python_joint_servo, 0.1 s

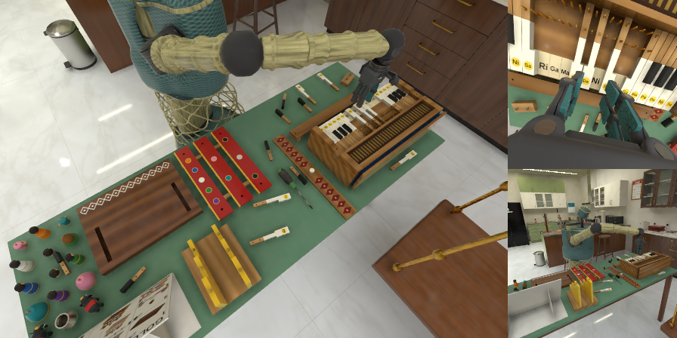R joints 118 13 63 74 122 80 75, 849 53 171, 0 0 -100, -38 -92 0, 40. Torso joints 456. Base. Camera 873 -785 890, -27 41 -87, 85 53 -1
arm.servo_j([2.057, 0.220, 1.097, 1.299, 2.129, 1.394, 1.307])
arm.gripper.move(0.040)
torso.move(0.456)
base.move(0.000, 0.000, 0.000)

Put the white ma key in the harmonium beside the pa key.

arm.servo_j([2.066, 0.191, 1.099, 1.378, 2.131, 1.349, 1.407])
arm.gripper.move(0.048)
